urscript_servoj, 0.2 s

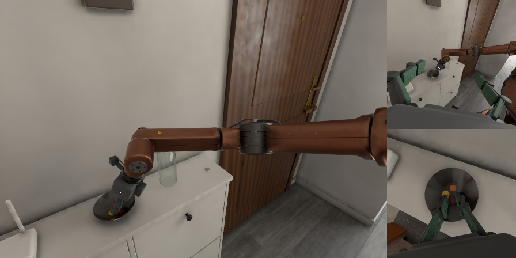R joints 48 45 -35 65 -131 68 27, 748 -342 29, 44 -6 -90, -14 -99 0, 22. L joints 52 44 -10 100 118 -76 135, 590 71 438, -2 -96 -26, -98 7 -17, 138. Torso joints 515. Camera 413 71 574, 15 -88 -46, -98 -17 0
servoj([0.8441, 0.7902, -0.6162, 1.1306, -2.2944, 1.1952, 0.4679]) # right
rq_move(214) # right
servoj([0.9148, 0.7754, -0.1698, 1.7401, 2.0550, -1.3229, 2.3524]) # left
rq_move(0) # left
set_torso([0.515])

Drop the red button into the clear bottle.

servoj([0.8525, 0.8041, -0.6123, 1.1514, -2.2855, 1.2174, 0.4735]) # right
rq_move(224) # right
servoj([0.9143, 0.7758, -0.1695, 1.7409, 2.0551, -1.3227, 2.3528]) # left
